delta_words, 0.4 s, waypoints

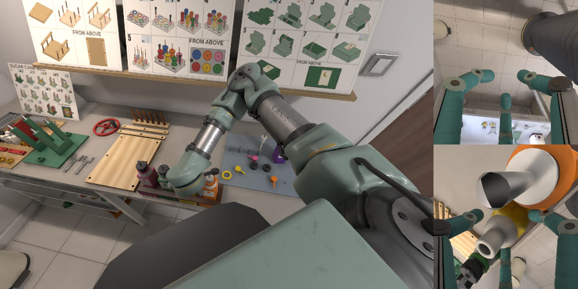R -105 562 291, -14 89 43, -24 39 -89, 75, tips 0 -45 146, 39 23 146, -41 23 147. L -487 109 -38, 0 100 0, 88 0 47, 40, tips 0 28 146, 24 -14 146, -24 -14 146. Head -25 50. Camera 693, 0 77 64, 100 0 0

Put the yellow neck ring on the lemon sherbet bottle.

R right 2 up 51 near 14 tipnear 1 close 11t500506501i496497500m506496500 L right 0 open 1t500500500i500500500m500500500
